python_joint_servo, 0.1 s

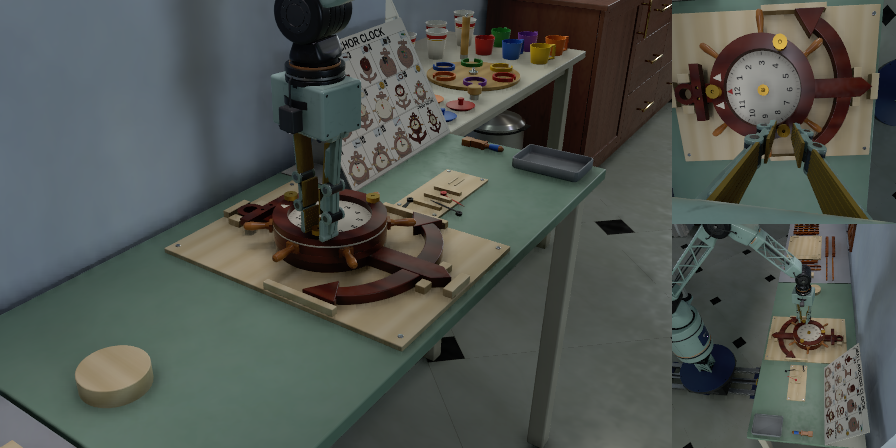R joints -3 41 94 0 45 -77, 855 43 93, 0 0 -100, -98 18 0, 31. Torso joints 38. Base. Camera 175 898 657, 53 -71 -46, -80 -60 -1
arm.servo_j([-0.052, 0.723, 1.640, -0.001, 0.777, -1.338])
arm.gripper.move(0.031)
torso.move(0.038)
base.move(0.000, 0.000, 0.000)

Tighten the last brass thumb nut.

arm.servo_j([-0.052, 0.723, 1.640, 0.000, 0.777, -1.680])
